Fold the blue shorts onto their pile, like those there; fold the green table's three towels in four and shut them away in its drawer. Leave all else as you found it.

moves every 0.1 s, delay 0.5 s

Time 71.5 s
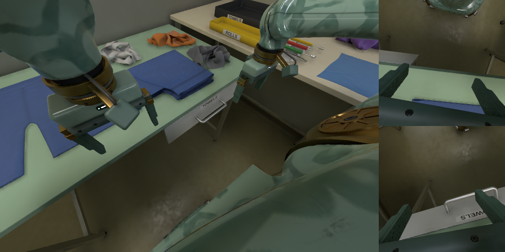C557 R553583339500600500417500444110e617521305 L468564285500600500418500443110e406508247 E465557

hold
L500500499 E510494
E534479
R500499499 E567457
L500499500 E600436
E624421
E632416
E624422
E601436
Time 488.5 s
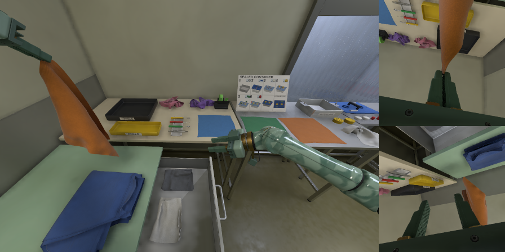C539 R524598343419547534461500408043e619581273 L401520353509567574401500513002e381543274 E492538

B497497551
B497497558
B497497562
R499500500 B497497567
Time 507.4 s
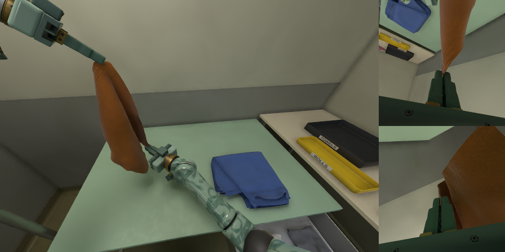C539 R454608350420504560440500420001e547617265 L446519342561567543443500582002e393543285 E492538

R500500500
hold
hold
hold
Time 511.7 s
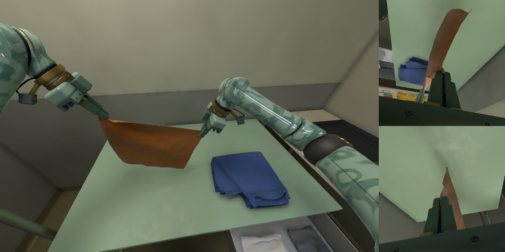C539 R513589349460591508501509400002e591567306 L433561338541590517478492597002e386555278 E492538

R502491500500498492500 L498515499
R501496500500499497500 L499505499500500502500
hold
hold
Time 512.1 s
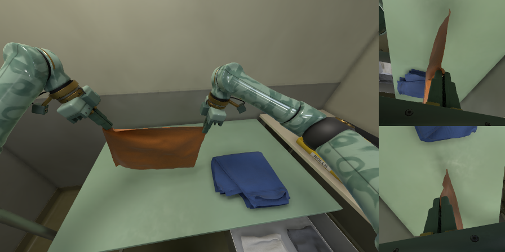C539 R517584349479597507506509401002e588556310 L432571338534593514482492598002e386560277 E492538

hold
hold
hold
R501500499
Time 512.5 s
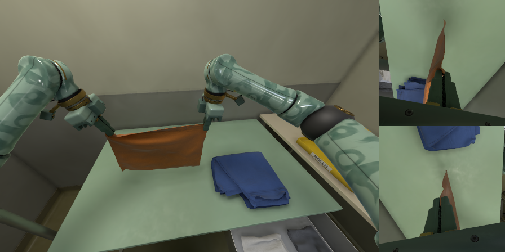C539 R517581349489599507509508401002e584549312 L432577338529595513484492598002e387563276 E492538

hold
hold
hold
hold
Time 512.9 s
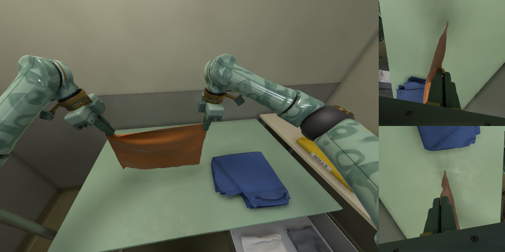C539 R517581349488599507509508401002e584549312 L432577338529595513484492598002e387563276 E492538

hold
hold
hold
hold
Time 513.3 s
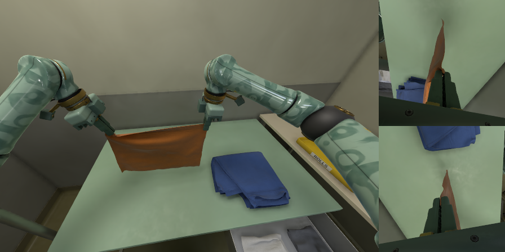C539 R517581349488599507509508401002e584549312 L432577338529595513484492598002e387563276 E492538

hold
hold
hold
hold
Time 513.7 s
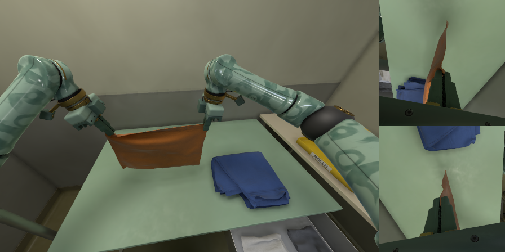C539 R517581349488599507509508401002e584549312 L432577338529595513484492598002e387563276 E492538

hold
R501506497 L500508498499501501500e502509499
R501512495499500500500 L501517496
R501515496498499499500 L501521496498501502500
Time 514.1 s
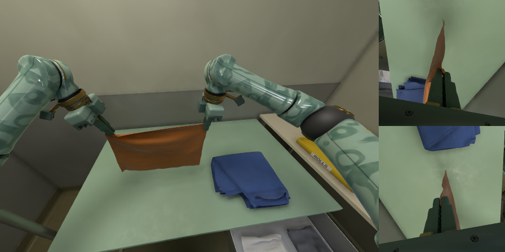C539 R517581349488599507509508401002e584549312 L432577338529595513484492598002e387563276 E492538

R501515497498499499500 L501520497
R501515498 L500519498498501501500
R501516499499499500500 L500519499498501501500
R500516502 L500518502
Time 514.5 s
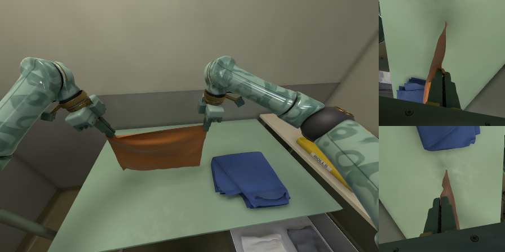C539 R517582348488599507509508401002e584550312 L432579337529595512485492599002e387564276 E492538

R499517506501500500500e496516498 L499518506501500501500
R498516511 L498517511502500501500
R498517515502500500500 L498517515502500501500
R499517517502500500500 L498516517502500501500e516515506
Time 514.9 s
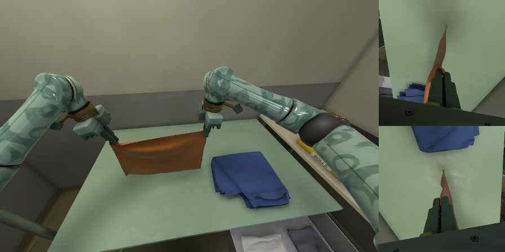C539 R517589347489599505510506401002e585554312 L432588337528596509486494599002e388570275 E492538

R498516519502500500500 L497515519502500501500
R498515521503500500500 L497515520503500501500
R497514522505500501500 L496514522504500501500
R497514525505500501500 L496514525505500501500
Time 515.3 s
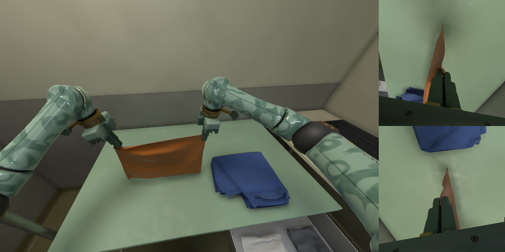C539 R517598352489599506510507401002e582561311 L432597341527596510486493599002e392576276 E492538

R496513528505500501500 L496513528505500501500
R496513530505500501500 L496513529505500501500
R496512530506500500500 L495513529505500501500
R497513527506500500500 L496513527505499501500
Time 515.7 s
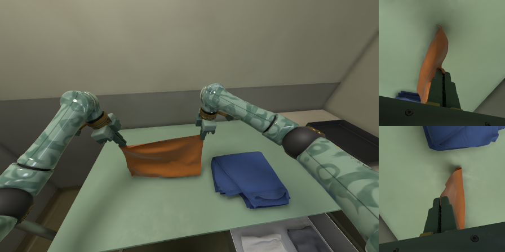C539 R516604359489599508510509401002e578564311 L431603349526596513486490599002e398580278 E492538

R497514523505500501500 L496514523506499502500
R498516517505500501500 L497515517506500502500
R499517511506500501500 L498516512506500501500
R499520506507500501500 L499519506507500501500
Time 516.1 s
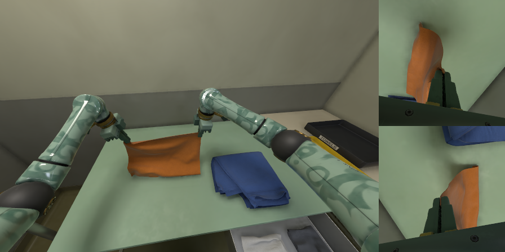C539 R514610371487598514510515402002e572568311 L430609360526595519487484598002e406582282 E492538

R500521502508500501500 L499521502508500501500
R500514499506500501500 L499514499506500501500
L500504499
hold
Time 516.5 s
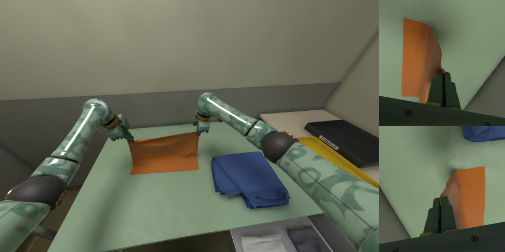C539 R513617379487597521510522403002e565570312 L429616369525594525487478597002e411581285 E492538

hold
hold
hold
hold
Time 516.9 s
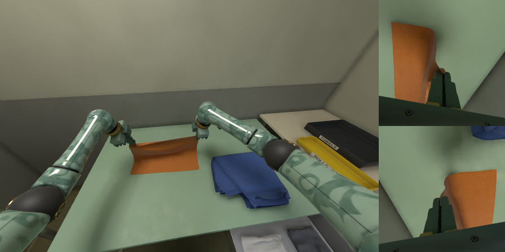C539 R513624381486595529510531405002e567575309 L428623370524591533487470594002e411586281 E492538

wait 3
R498502495502500500500 L497503495502500500500
R496505490503500500500 L494507491503500499500
R496508486504500500500 L493509489503500499500
R497507487504500500500 L494509490503500499500
R498509488503500501500 L496510490504501499500
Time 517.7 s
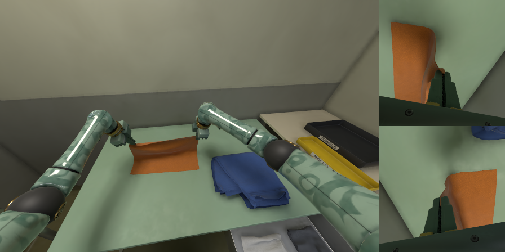C539 R513624381486595529510530405002e568575309 L428623370524591533487469594002e410587281 E492538

R499509489503500501500 L498511490504501499500
R501511488503500500500 L499512490504500500500e499515484
R502512488504500500500 L500512490504500500500
R502514488504500501500 L502513489504500500500
